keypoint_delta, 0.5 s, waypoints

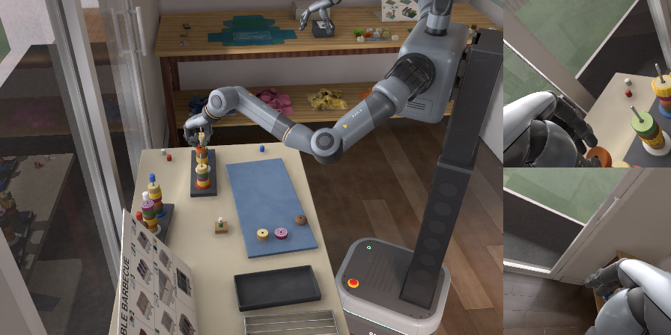R 254 729 1924, 0 100 0, -89 0 46, 96, tips 17 -13 122, 29 106 123, 6 107 125, -18 107 121. L -186 918 1382, 0 100 1, 93 0 -36, 12, tips 17 -33 123, 25 -61 124, 6 -62 124, -13 -40 67. Base. Camera 1121, -1 60 80, 100 1 0

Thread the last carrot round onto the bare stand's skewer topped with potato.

R500500500 L500527500496499502505499499t500500501i500499500m500501500r500500501 B500500500
